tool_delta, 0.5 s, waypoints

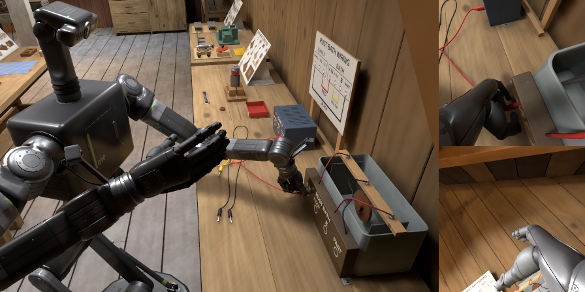R -57 317 528, 49 -9 87, 77 -43 -48, 96, tips 15 -12 123, 21 106 124, 4 106 125, -13 107 122, -28 104 102. L 275 791 886, 48 78 -40, 8 -50 -86, 16, tips 17 -25 106, 17 -69 107, 6 -43 74, -10 -40 66, -22 -39 60. Base. Camera 840, -2 55 84, 100 3 0

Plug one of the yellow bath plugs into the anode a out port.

R501500500500500500500 L480517450495496513501t500500500i500500500m500500500r500500499l500500500 B501500500
